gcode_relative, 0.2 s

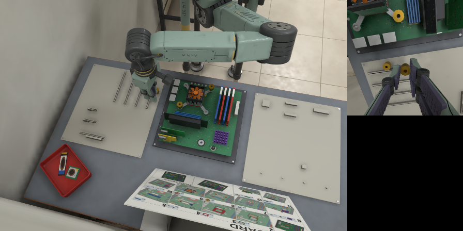R 591 -138 867, 0 0 -100, 99 -17 0, 17. Base. Camera 1014 102 1681, -40 -16 -90, -24 97 -7

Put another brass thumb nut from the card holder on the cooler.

G91 G1 X1.3 Y36.1 Z14.5 A0.0 B0.0 C0.0 S0.3
